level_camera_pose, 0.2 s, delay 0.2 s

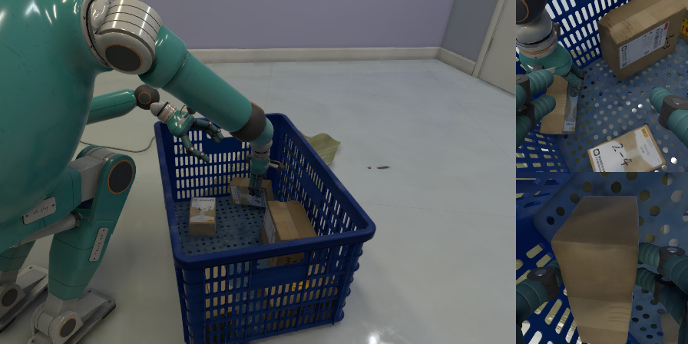R 49 778 1156, 3 98 20, -32 20 -93, 51, tips 0 -35 146, 12 34 146, -12 33 147. L -108 576 1053, 80 59 -12, -30 23 -93, 78, tips 0 48 146, 12 -47 147, -12 -47 147. Camera 882, 3 53 85, 100 -6 0
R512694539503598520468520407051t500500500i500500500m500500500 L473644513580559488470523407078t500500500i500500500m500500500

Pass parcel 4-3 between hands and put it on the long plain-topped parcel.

R509676527515597521471524408036t500509499i500492499m500493499 L472647516580559486466524409078t500499500
